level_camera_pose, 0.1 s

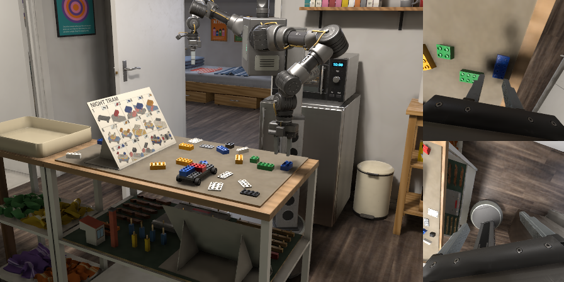R -102 286 2476, 0 100 0, -2 0 100, 110. L 289 555 1663, 0 100 0, 88 0 -48, 40. Base. Camera 637, 0 29 96, 100 0 0
R474571869500600500498500600110 L572639666500600500588500452040 B500500500

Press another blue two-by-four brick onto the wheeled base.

L577644667500600500587500451040
